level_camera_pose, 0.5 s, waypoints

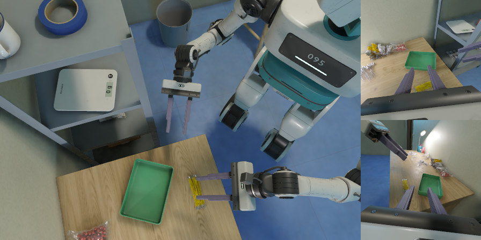R -10 930 291, -12 43 -90, -99 -1 13, 45. L 68 889 91, -78 63 3, 0 -5 100, 45. Camera 1791, 0 94 33, 100 0 0
R498732323488543410401499513045 L517722273422563503500495600045

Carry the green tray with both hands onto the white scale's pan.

R493750290482568429403500524045 L496747259422562494492500600045
